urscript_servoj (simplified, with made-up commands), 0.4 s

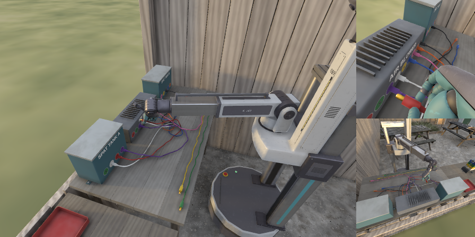R joints -15 90 217 -34 -83 121, 806 96 151, 39 11 -91, -8 -98 -16, 0, tips 18 36 104, 19 59 104, 7 32 70, -8 28 64, -17 31 56. Torso joints 662. Base. Camera 425 943 902, 15 -77 -62, -98 -21 2
servoj([-0.2673, 1.5759, 0.217, -0.5920, -1.4505, 2.1111])
rq_move(255)
set_thumb([0.018, 0.036, 0.104])
set_index([0.019, 0.059, 0.104])
set_middle([0.007, 0.032, 0.070])
set_ring([-0.008, 0.028, 0.064])
set_little([-0.017, 0.031, 0.056])
set_torso([0.662])
set_base([0.000, 0.000, 0.0000])

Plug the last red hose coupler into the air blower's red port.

servoj([-0.2976, 1.4514, 0.255, -0.6014, -1.3610, 2.2066])
rq_move(253)
set_thumb([0.021, 0.060, 0.084])
set_index([0.025, 0.036, 0.085])
set_ring([-0.009, 0.028, 0.062])
set_little([-0.017, 0.031, 0.057])
set_base([0.000, 0.000, 0.0004])
